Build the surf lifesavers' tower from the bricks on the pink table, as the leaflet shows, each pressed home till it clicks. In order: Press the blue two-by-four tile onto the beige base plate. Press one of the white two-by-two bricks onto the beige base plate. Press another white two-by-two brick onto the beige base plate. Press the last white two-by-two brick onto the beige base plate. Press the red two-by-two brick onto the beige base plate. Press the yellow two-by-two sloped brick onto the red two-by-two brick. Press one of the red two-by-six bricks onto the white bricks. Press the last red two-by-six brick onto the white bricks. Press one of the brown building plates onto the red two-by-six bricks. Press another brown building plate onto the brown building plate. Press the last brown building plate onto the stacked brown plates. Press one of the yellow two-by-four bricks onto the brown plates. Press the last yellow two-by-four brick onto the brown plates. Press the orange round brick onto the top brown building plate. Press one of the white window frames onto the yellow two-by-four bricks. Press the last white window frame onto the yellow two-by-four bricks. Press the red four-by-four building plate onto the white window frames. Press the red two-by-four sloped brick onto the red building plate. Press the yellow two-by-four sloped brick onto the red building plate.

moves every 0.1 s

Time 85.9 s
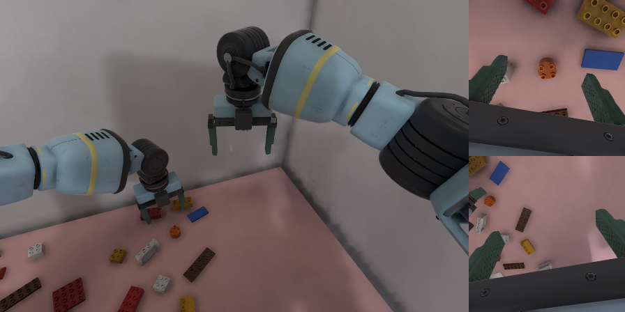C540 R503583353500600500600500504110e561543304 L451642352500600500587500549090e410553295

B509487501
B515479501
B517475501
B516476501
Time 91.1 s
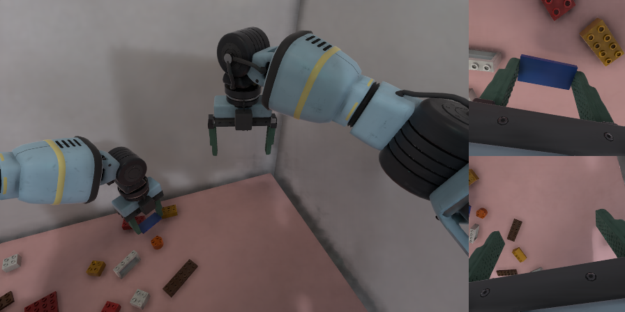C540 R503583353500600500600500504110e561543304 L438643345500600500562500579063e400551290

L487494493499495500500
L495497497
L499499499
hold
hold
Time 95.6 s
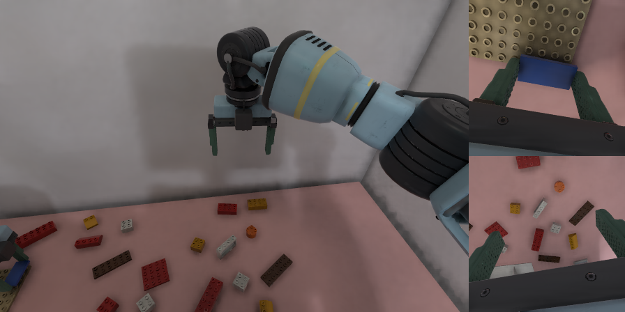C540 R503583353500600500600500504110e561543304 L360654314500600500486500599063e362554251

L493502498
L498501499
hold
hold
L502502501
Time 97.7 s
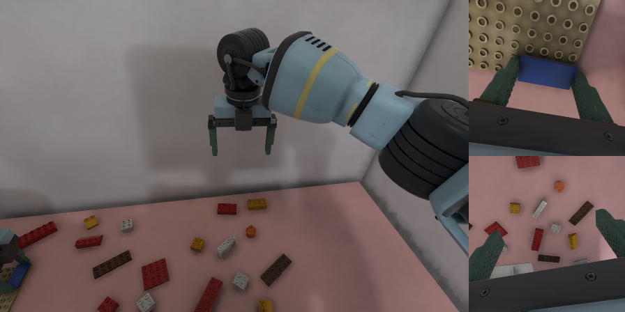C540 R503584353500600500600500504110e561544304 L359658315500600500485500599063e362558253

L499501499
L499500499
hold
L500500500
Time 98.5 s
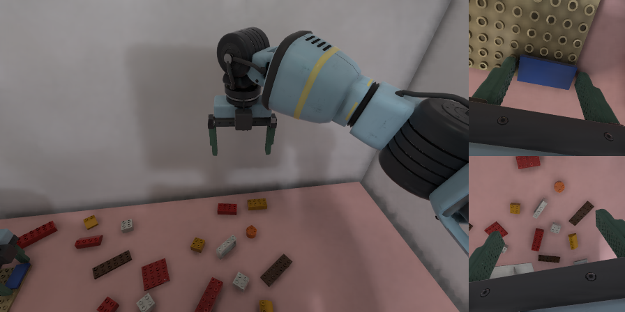C540 R503583353500600500600500504110e561543304 L359658315500600500485500599072e362558252

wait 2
L500497500
L500494500
L500494500
L501497500500500499500
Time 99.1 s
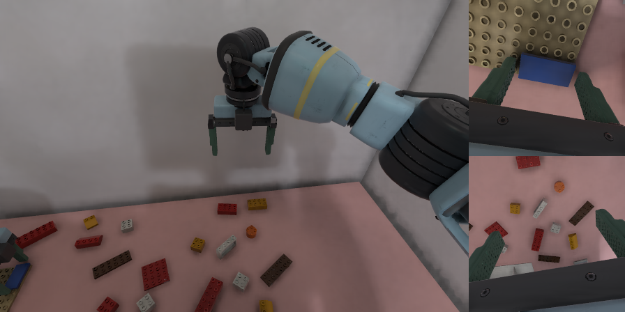C540 R503584353500600500600500504110e561543304 L359656315500600500485500599072e362557251

L500499500
hold
hold
hold
L500500500501500500460
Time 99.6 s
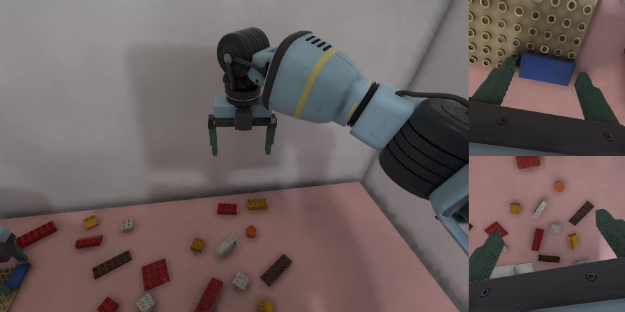C540 R503584353500600500600500504110e561543304 L359656315500600500485500599072e362557251

L500499500501500501460
L500499500500499501460
L500500500500499500460
L500504500500500500471
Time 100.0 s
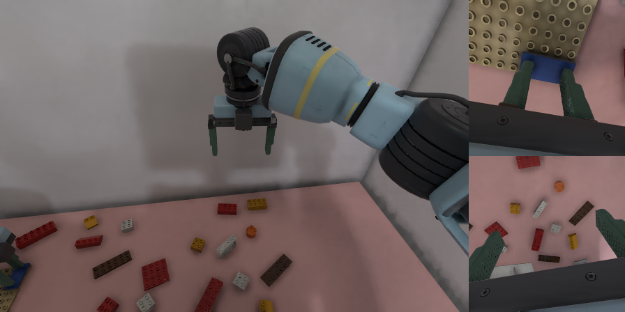C540 R503584353500600500600500504110e561543304 L359655315500600500484499599026e362557250

L500508500
L500513500
L500517500
L500518500
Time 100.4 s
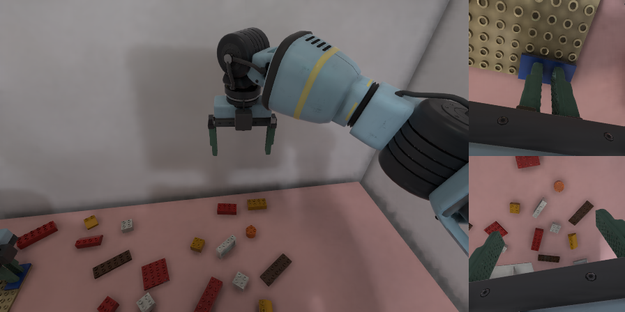C539 R503584354500600500600500504110e560544304 L359658316499600501484499599012e362558252

L500514499
L500506499
L500497499
L500495499
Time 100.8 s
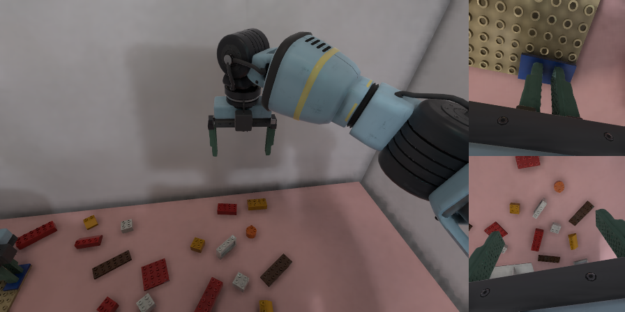C540 R503584353500600500600500504110e561544304 L359657314500600500484500599012e362558251

hold
hold
L500500500
L500500500500500500540
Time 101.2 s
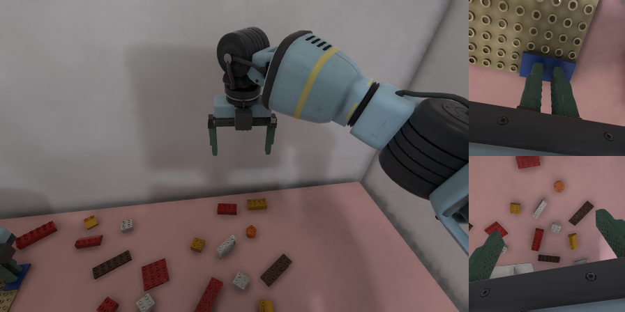C540 R503583353500600500600500504110e561543304 L359656315500600501484499599012e362557250

L500497500500500500540
L501493500500500500537
L507490499500502500500
L516489497500505500500
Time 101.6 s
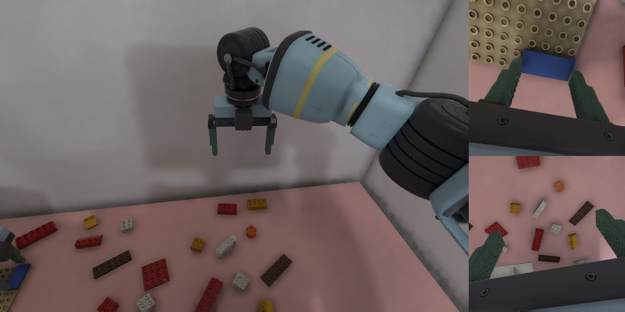C540 R503583353500600500600500504110e561543304 L360653314500600501485499599058e361556249

L529490495500509500500e497492496
L541493493499512500500e499493499
L550497492499515500500e501496503
L556499491500516500500e502497505
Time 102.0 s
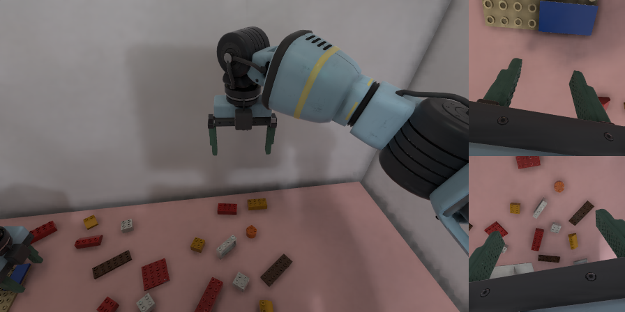C540 R503583353500600500600500504110e561543304 L377650312499600500503500600058e360553248

L558500489500517500500e504499509
L557499490500517499500e506500513
L558500490500517499500e509500519
L558501489499517500500
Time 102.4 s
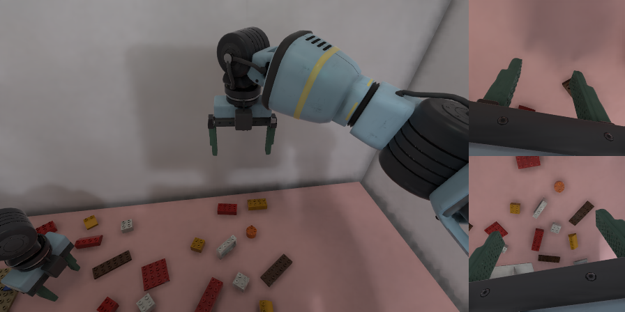C540 R503583353500600500600500504110e561543304 L401650307500600501528499596058e363553254

L557499490499517500500
L557499490500517500500
L558500490500517500500e522503531
L557499490500517500500e526502533
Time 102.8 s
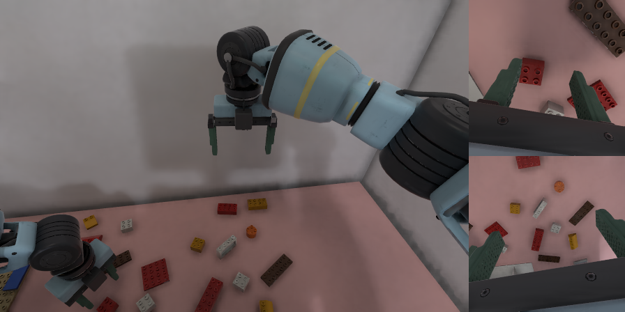C540 R503583353500600500600500504110e561543304 L423649303500600501548500588058e371554266

L553499491500516500500e527503531
L547500491500514499500e527504528
L534500494499510499500e520504520
L521500496499507500500e514503513
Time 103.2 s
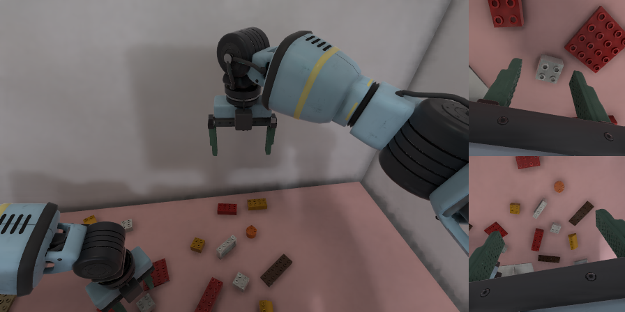C540 R503583353500600500600500504110e561543304 L445649299500600500567500574058e381556277

L510500498500503500500
hold
hold
hold
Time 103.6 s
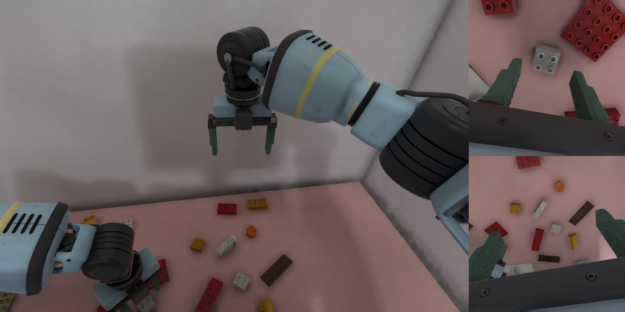C540 R503583353500600500600500504110e561543304 L448649298500600500569500572058e383556279

L499504500500501500500
L498510500500502500500
L498516500499502500500
L499518500
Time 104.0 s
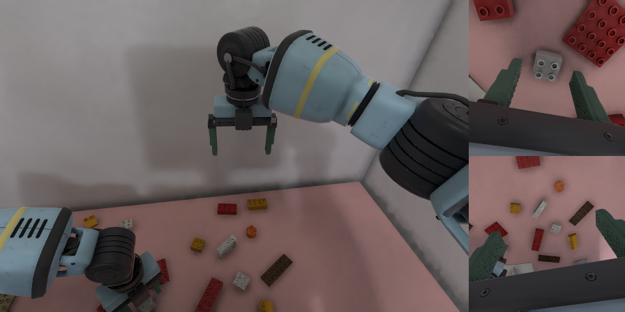C540 R503583353500600500600500504110e561543304 L448653299500600500571500570058e384558279

L499515500500501500500
L500510500
L500505500
hold
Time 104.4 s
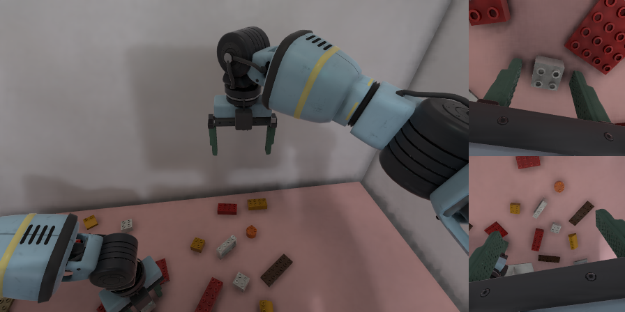C540 R503583353500600500600500504110e561543304 L447658298500600500572500570058e385561279

hold
L500500500500500500460
L500500500500500500460
L500500500500500500460
L500500500500500500460
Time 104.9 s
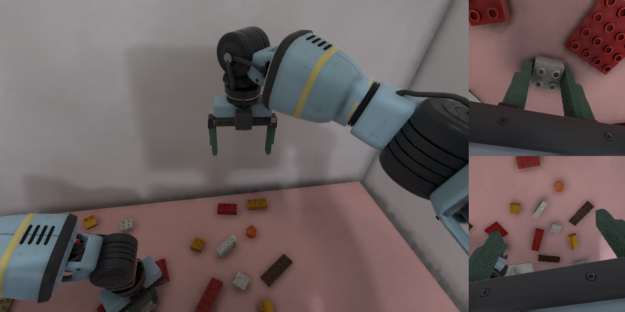C540 R503583353500600500600500504110e561543304 L447658298500600500572500570031e385561279

hold
hold
L500499500
L500496500
L499493500
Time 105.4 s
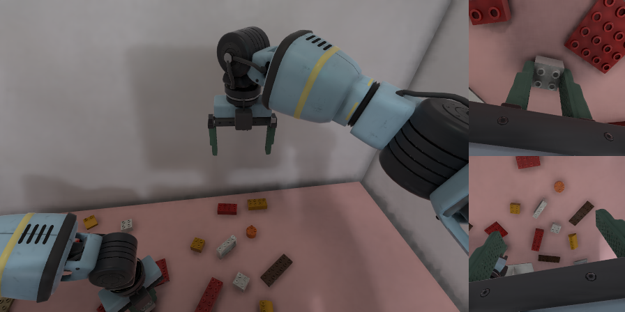C540 R503583353500600500600500504110e561543304 L447657298500600500572500570030e384561279

L493487501500501500500
L484482502500502500500e487484491
L471482503500504500500e478482482
L458485504500506500500e473484474
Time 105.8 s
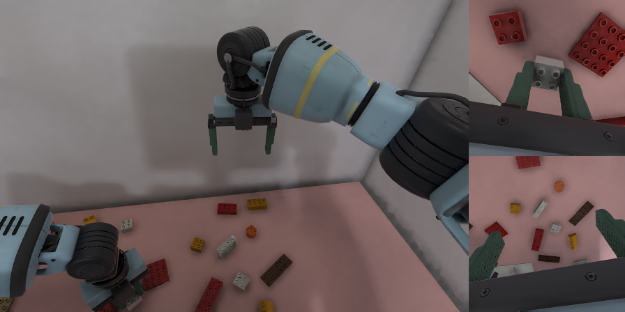C540 R503583353500600500600500504110e561543304 L441650299500600500574500567030e379555275

L448491504500508500500e470487467
L443496505500509500500e470495462
L440499506500509501500e473500461
L439501506500509501500
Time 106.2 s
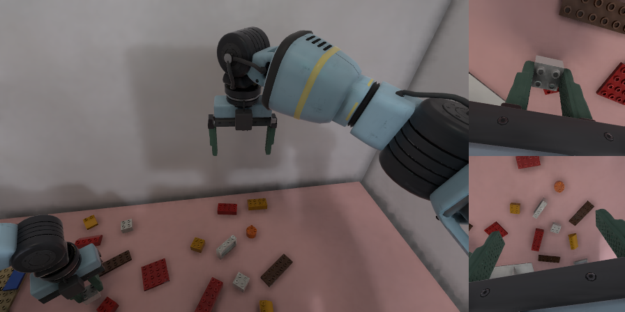C540 R503583353500600500600500504110e561543304 L414648302500600500583500556030e366553259

L439501506500510500500
L440502506500510500500
L439502506500509501500
L439502506500509501500
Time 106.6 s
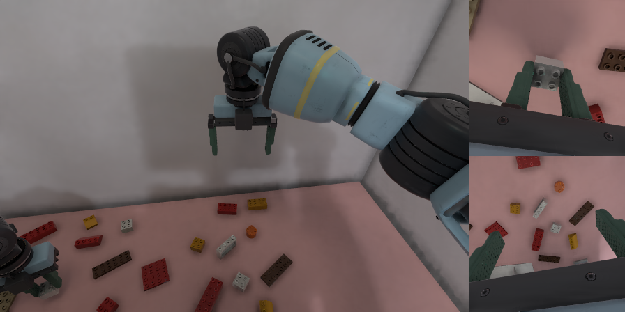C540 R503583353500600500600500504110e561543304 L391649304500600500589500546030e360552247

L439502506500510501500e495498486
L440502506500510501500e497498491
L440502506500510500500e499500497
L439503505500510500500
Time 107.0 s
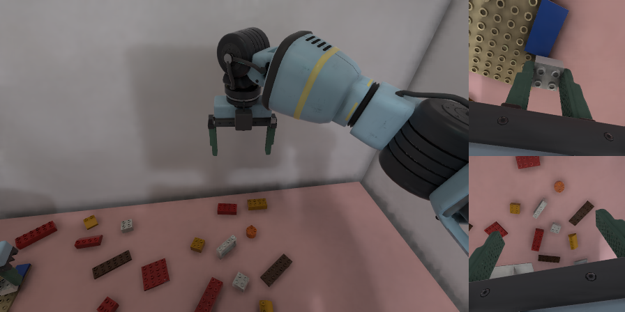C540 R503583353500600500600500504110e561544304 L362650307501600499595500531030e358553243

L440502506501509501500
L441503506500509501500
L447504506500509501500
L457505505501507501500
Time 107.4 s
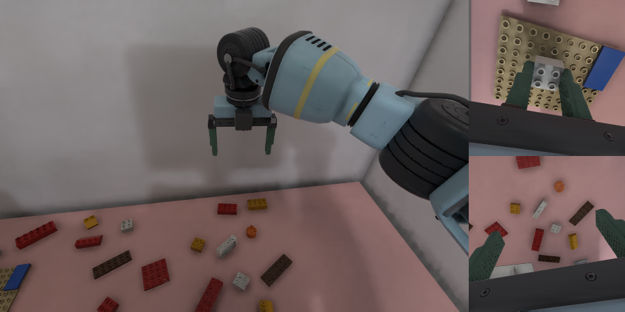C540 R503584353500600500600500504110e561543304 L338652309500600499598500519030e360556246

L470506503501505501500
L483505501500503501500
L493503501
hold
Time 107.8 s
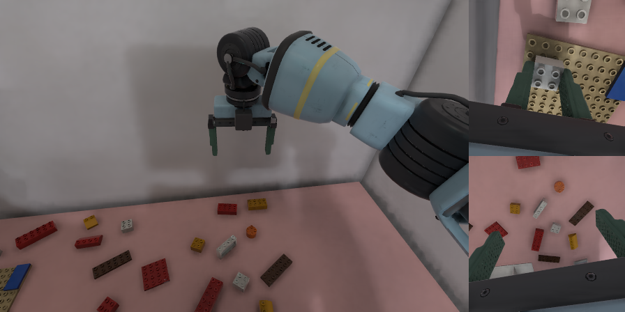C540 R503583353500600500600500504110e561543304 L332653310500600500599500515030e362560250

hold
hold
L500505501
L500510501
L499508501500499500500
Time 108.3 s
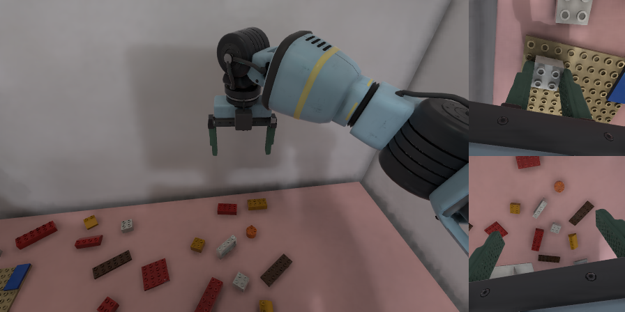C540 R503583353500600500600500504110e561543304 L332655310500600500599500515030e363561252

L498502500
L499501501
L501501502
L503501500
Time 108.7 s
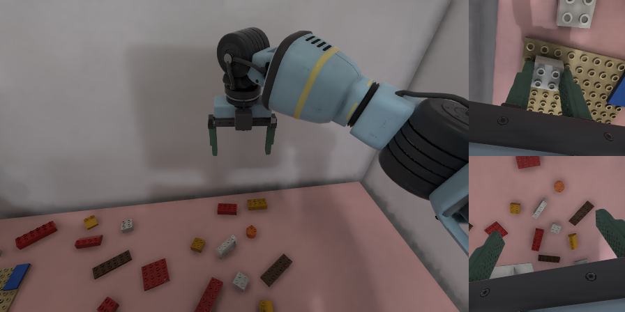C540 R503583353500600500600500504110e561543304 L331656311500600500599500516030e363562252

L503501498
L499501498
L497502499
L497508500e504504508
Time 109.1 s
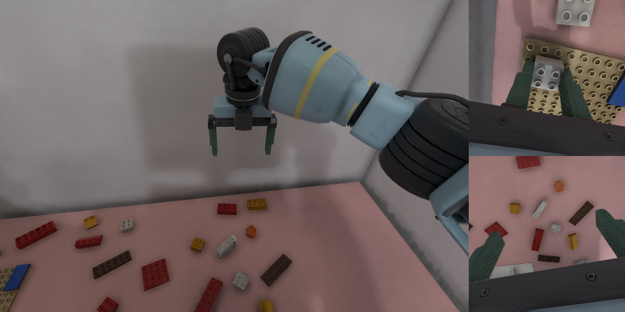C540 R503584353500600500600500504110e561543304 L332656310500600500599500516030e363562252

L498514500
L498512500
hold
L498506500
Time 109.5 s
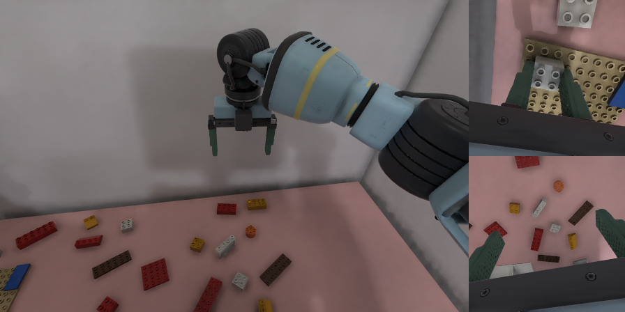C540 R503584354500600500600500504110e560544304 L331657311500600500599500516030e363562254

L499502499
L499501499
hold
hold
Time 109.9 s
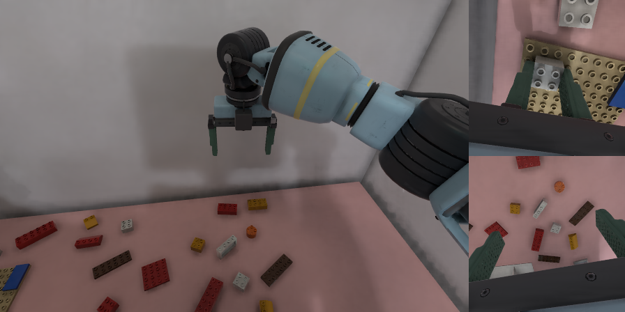C540 R503584353500600500600500504110e561543304 L331657310500600500599500516030e363562252

hold
L500500500499501500527
hold
L500497501500500500500
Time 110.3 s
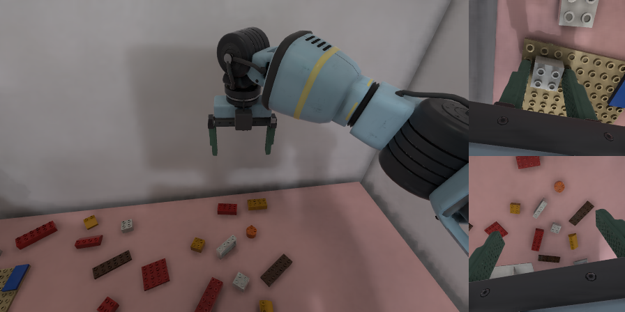C540 R503583353500600500600500504110e561543304 L331657310500600499599500515046e364562253

L500492500
L501485500
L504480502
L513479507500498500500
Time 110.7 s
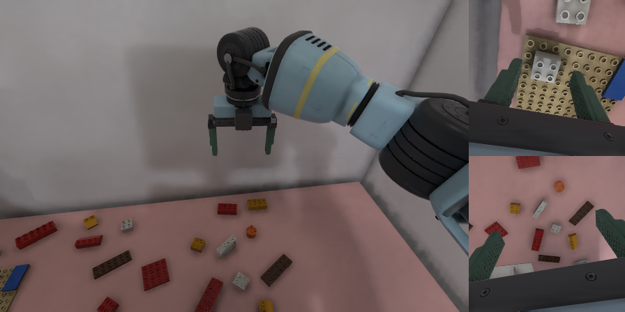C540 R503583353500600500600500504110e561543304 L332651311500600500599500516057e362558250

L524481512500497500500
L536487518500495500500
L546493522500494499500e504491512
L551497525500494499500
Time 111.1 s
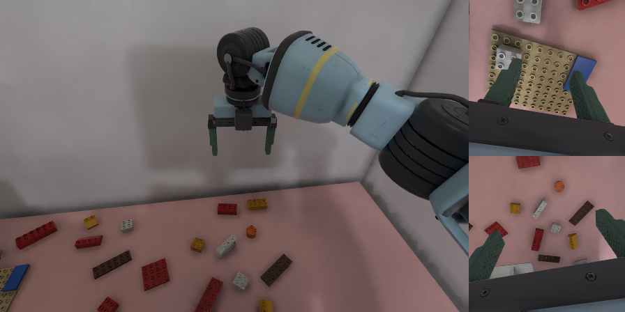C540 R503583353500600500600500504110e561544304 L343645317500600500598500521057e362554251

L552499526500493500500
L553501526500493500500
L554502527500493499500
L554502526500494499500e519498529
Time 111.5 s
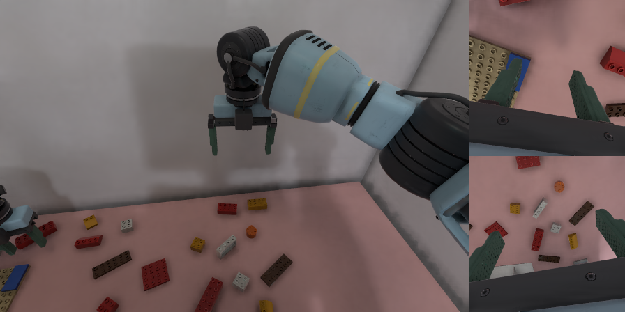C540 R503583353500600500600500504110e561543304 L369645329500600500595500532057e367553261

L553501526500494500500
L553500526500493500500
L553502526500493499500
L553502526500493499500e529503530
